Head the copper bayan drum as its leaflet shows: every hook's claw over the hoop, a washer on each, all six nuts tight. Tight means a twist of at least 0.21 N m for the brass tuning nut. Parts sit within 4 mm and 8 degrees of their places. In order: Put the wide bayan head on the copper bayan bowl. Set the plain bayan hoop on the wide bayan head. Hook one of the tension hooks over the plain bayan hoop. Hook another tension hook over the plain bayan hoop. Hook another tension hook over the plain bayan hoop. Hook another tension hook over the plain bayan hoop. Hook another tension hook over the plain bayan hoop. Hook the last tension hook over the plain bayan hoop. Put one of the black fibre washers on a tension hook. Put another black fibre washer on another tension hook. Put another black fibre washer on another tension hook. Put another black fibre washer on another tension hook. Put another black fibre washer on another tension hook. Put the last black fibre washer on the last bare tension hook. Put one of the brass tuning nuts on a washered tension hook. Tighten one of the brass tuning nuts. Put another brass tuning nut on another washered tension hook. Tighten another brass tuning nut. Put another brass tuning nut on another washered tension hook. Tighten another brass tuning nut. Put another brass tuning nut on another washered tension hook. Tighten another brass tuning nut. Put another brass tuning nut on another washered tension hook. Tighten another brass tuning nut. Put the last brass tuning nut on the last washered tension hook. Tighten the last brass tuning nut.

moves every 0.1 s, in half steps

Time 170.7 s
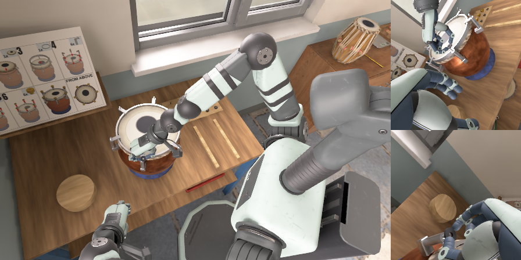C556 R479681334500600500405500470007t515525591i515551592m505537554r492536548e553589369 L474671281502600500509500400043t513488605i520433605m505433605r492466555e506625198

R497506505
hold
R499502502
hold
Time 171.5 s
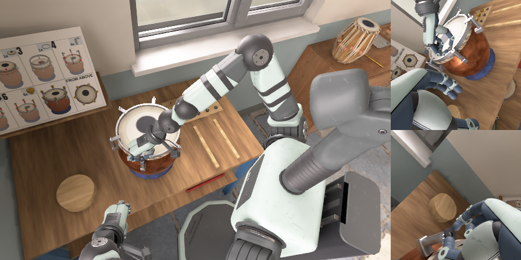C556 R478683335500600500405500470007t515525591i515551592m505537554r492536548e551590369 L474671281502600500509500400043t513488605i520433605m505433605r492466555e506625198

R504510501
R504510501
R504510501
R504508501
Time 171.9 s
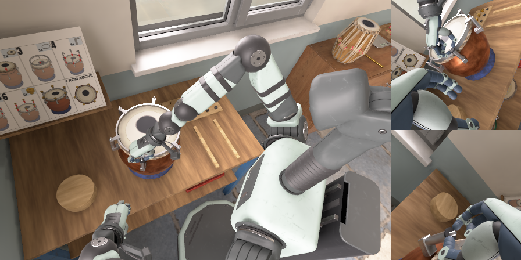C556 R478686335500600500405500470007t515525591i515552592m505537554r492536548e550591369 L474671281502600500509500400043t513488605i520433605m505433605r492466555e506625198

hold
hold
R502498501
hold
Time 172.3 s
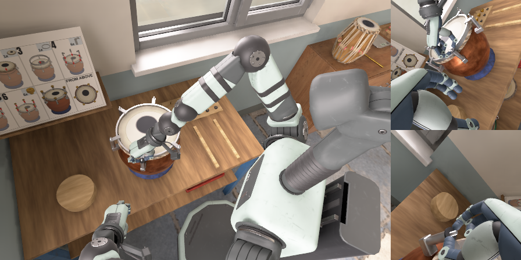C556 R478686335500600500405500470007t515525591i515552592m505537554r492536548e549592369 L474671281502600500509500400043t513488605i520433605m505433605r492466555e506625198

Rt500502499i500498499
Rt500500499i500499500
Rt500499500i500501500
hold
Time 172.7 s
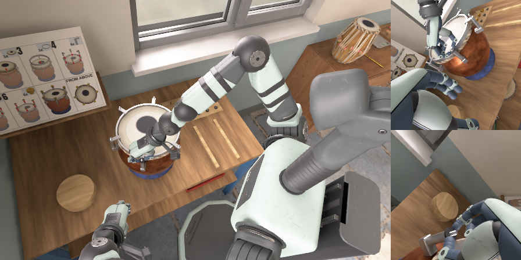C556 R478686335500600500405500470008t515525590i515552592m505537554r492536548e549592369 L474671281502600500509500400043t513488605i520433605m505433605r492466555e506625198

Rt500498501i500502500
Rt499497500i499505499m500499503r500499503
Ri499504499m500499506r500499504
Rt499499500m500499506r500499505
